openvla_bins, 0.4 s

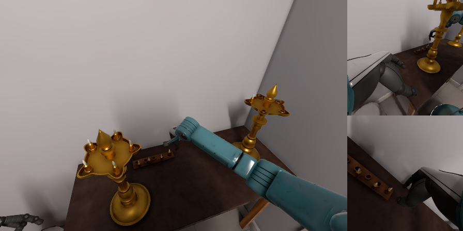R 5 144 723, 0 79 61, -31 -58 75, 19, tips 16 23 124, 15 70 125, 6 43 74. L -392 334 389, 67 57 48, 4 61 -79, 48, tips 15 -4 125, 15 -90 126, 6 -44 74. Base. Head -18 38. Camera 652, 0 -79 -62

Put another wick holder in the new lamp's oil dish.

118 137 136 128 128 128 50 128 128 128 128 128 128 128 128 128 128 128 128 128 128 128 127 128 128 128 128 128 128 128 128 128 128 128 128 128 128
